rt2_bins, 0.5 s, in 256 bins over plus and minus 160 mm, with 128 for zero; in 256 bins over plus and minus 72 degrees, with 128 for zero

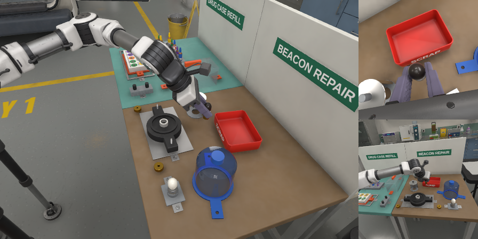R 810 -310 881, 55 -30 -78, -48 -88 -1, 23. Camera 481 -725 1322, 36 64 -68, 88 -48 1

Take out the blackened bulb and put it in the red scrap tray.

0 187 88 122 128 128 127 220
